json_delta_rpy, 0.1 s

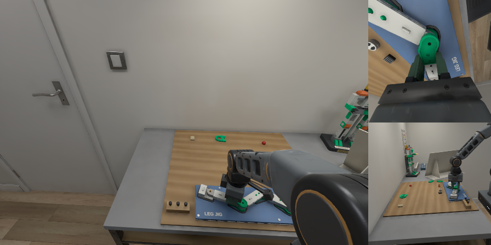R 382 22 58, 0 -1 -100, -96 29 -1, 28. Base. Camera 27 173 623, 82 6 -57, 7 -100 0

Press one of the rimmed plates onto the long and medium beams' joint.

{"arm": {"grip": 0.00}}
